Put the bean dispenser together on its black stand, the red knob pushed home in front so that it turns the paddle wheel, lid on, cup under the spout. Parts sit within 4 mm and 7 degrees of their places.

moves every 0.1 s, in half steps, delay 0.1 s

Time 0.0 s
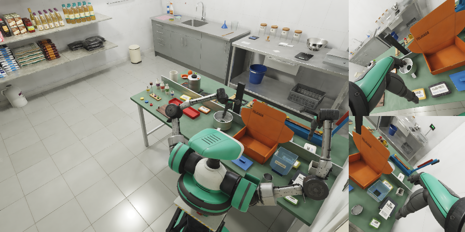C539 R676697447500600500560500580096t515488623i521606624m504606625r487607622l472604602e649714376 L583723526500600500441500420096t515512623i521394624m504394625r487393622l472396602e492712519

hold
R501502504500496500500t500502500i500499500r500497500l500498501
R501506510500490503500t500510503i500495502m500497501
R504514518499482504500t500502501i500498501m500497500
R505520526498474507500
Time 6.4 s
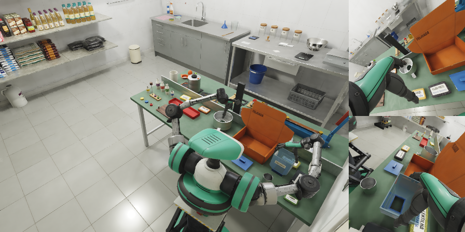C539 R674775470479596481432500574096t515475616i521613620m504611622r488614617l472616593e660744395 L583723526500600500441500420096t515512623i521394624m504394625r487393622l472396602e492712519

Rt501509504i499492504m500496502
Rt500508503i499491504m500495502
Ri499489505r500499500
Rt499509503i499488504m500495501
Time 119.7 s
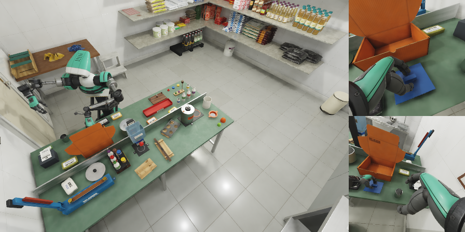C550 R215764487531595506537493407069t515506625i523590626m506589625r490540565l479539559e148757568 L276841484466591474439500579032t515476624i524430626m506430625r490460566l478461560e352790558

R517574486496534486500 Lt500490500i500507500m500511500
R512574484496532483500 Lt500495500i500507499m500505500
R509572484496532483500 L500502503t500496500i500506500m500504500
R505572485496532483500e481518518 Lt501488496i499507498m500505498r500500499l501500499
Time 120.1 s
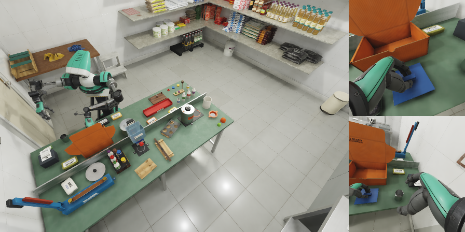C550 R219780483542591494513488402075t515502624i523592626m506592625r490540566l479539560e143764571 L276841483466591474439500579015t515468625i524438625m506438625r490460566l478461560e351790558

R500570487494530482500 Lt503475490i498512496m499511495r500500497l501500497
R496568486496530480500 Lt503473488i498513495m499513494
R495566488496530480500 Lt502478491i498511496m499511495r500500497l501500497
R495562488494530479500 Lt501486495i499507497m499507497r500500497l501500497
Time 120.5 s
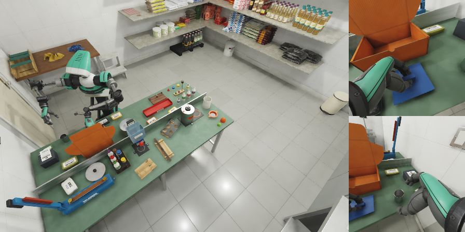C550 R219794479551584481488485402076t515502624i523592626m506592625r490540566l479539560e140769574 L276842483466591474439500579010t515465624i524440625m506440625r490460563l479461557e351791558

R495560488496528478500 Lt501488495i499506497m499506497r500500497
R492558485496528478500 Lt501487495i499507497r500500497l500500498
R492556485497528476500 Lt501488496i499505498m500505498r500500497l500500498
R493552486497528476500 Lt502485495i499507498m500506498l500500498
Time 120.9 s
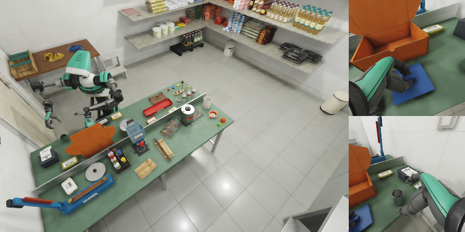C550 R218807475558574467466485407076t515502624i523592626m506592625r490540566l479539560e138775575 L276842483466591474439500579011t515466623i523440625m506440624r490460560l479461554e351791558

R496546486497528476500 Lt502481493i499509497m500508497r500499498l500499498
R498542487495526475500e504522490
R498540487497526473500e506518487 Lt502480493i498510497m499509497r499499499l500499499e498492499
R499536486498524475500 Lt502481493r499499499l500499499
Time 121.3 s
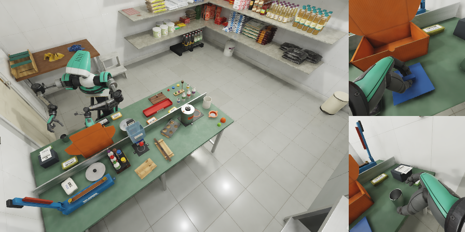C550 R217817472563562453447491416076t515502624i523592626m506592625r490540566l479539560e138780573 L276842483466591474439500579011t515466623i524440625m507440624r491459558l479460552e351791558

R500528484498522477500 Lt503478492i498511496m499510496
R501522490499516483500 L500500500500502500500t502482494i499509497m500508497r500499499l500499499
R502512494499510489500 Lt503481493m500509496r500499499
R500506497500506494500 L499500502500500500500t503479492i499510496r500498499
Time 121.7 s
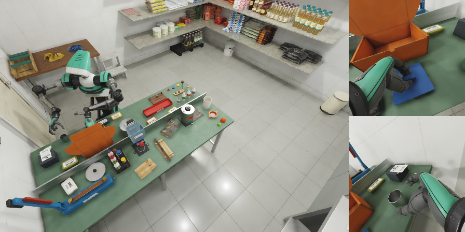C550 R217822469564552444435499424076t515502624i523592626m506592625r490540566l479539560e140784570 L276842483467591474439500580011t515466624i523440625m506440624r490458556l478458551e351789558

Lt502485495i499507498m500506498
Lt501486496
L500500500i499506498m499505498
Lt501487496
Lt501488496i499506498
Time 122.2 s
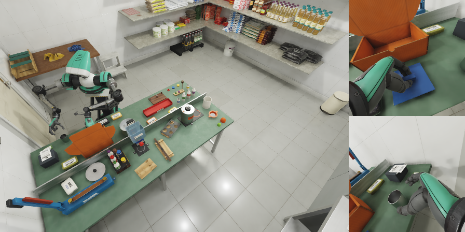C550 R217822469564551443434500425076t515502624i523592626m506592625r490540566l479539560e140785570 L276842483467591474439500579011t515466624i524440625m507440625r490457556l478458551e351789557

Lm500505498
Li499505498
R501500498 L500498500i499506498
R509510492 L500482500t501487496
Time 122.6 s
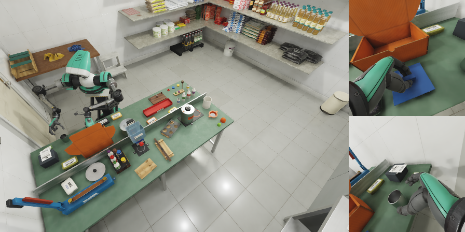C550 R217822469564551443434500425076t515502624i523592626m506592625r490540566l479539560e140785570 L276842483467591474439500579011t515467624i523440625m506440625r490457556l478458551e351789557

R520522483 L500464500
R527528478 L500456500
R527530475 L500462500t501486495i499507497m500506497
R523528480 L500476500t502484494i499508497m499507497
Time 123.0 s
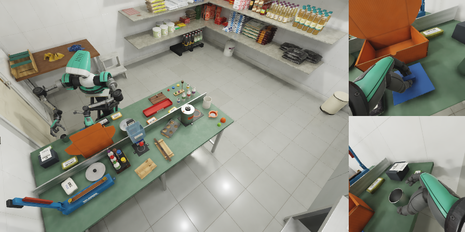C550 R221826466564551443434500425076t515502624i523592626m506592625r490540566l479539560e144787566 L276836483467591474439500579012t515466624i523440625m506440625r490457556l478458551e351788558

R517522486 L500490500t502481494i499509497m499508497
R515520489 Lt502479492i498511496m499510496
R513520488e516522487 Lt503478491m500511495
R513520488e515526489 Lt502479492m500510495
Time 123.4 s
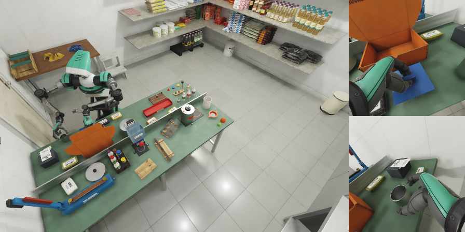C550 R225832462564551443434500425076t515502624i523592626m506592625r490540566l479539560e148789561 L276833483467591474439500579011t515466624i524440625m506440625r490457556l478458551e351787558

R515520489e515524489 Lt502480492
R515520489e515522489 Lt502481493i499510496m499510496
R512516489e513520491 Lt502482493m499509496
R505510494 Li499509497
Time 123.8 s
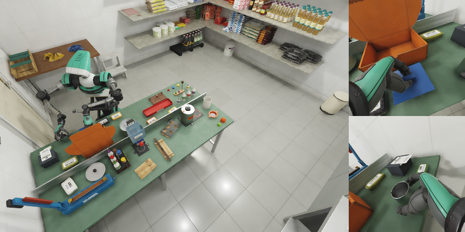C550 R228836459564551443434500425076t515502624i523592626m506592625r490540566l479539560e151795559 L276833483467591474439500579011t515466624i523440625m507440625r490457556l478458551e351787558

R503502500 Lt502483494i498509497
hold
Rt500503500i500498500m500497500
Rt500509500i500492500m500491500
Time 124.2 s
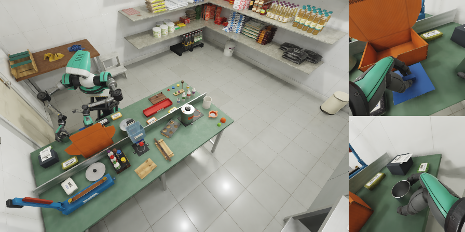C550 R229837458564551443434500425076t515502624i523592626m506592625r490540566l479539560e152796558 L276833483467591474439500579011t515466624i523440625m506440625r490457556l478458551e351787558

Rt500512500i500489500m500488500
Rt500512500i500489500m500488500
Rt500504500i500496500m500495500
Rt500498500i500495500m500501500
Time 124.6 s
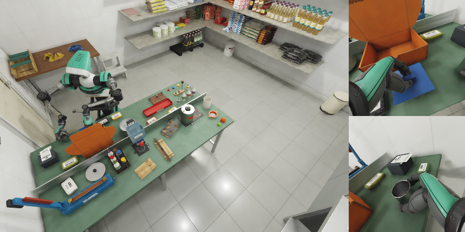C550 R229838458564551443434500425055t515511624i523582626m506581625r490540566l479539560e152796558 L276833483467591474439500579011t515466624i523440625m506440625r490457556l478458551e351787558

Rt500507499m500496499r500500499l500500499
Rt502526496i499488498m500488497r500500497l500500498
Rt503542488i499481496m500480494l500500497
Rt504545486i498478495m499478493r500500497
Ri498477495m499477493r500500497l501500497
